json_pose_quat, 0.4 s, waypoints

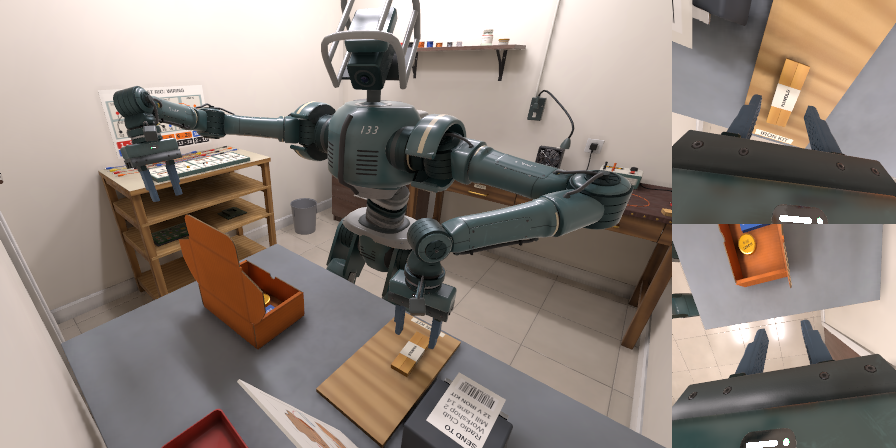R 527 -230 271, -1 27 -96, 100 6 0, 44. L 330 355 73, 1 0 -100, 18 -98 0, 57. Base. Camera 788 576 551, -65 -62 -44, -69 73 0
{"right": {"position": [0.527, -0.230, 0.271], "rotation": [0.098, -0.680, -0.721, -0.093], "gripper": 0.044}, "left": {"position": [0.330, 0.355, 0.073], "rotation": [0.000, 0.996, 0.088, 0.004], "gripper": 0.057}, "base": [0.000, 0.000, 0.000]}

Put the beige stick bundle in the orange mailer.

{"left": {"position": [0.330, 0.349, 0.027], "rotation": [0.000, 0.997, 0.080, 0.004]}}
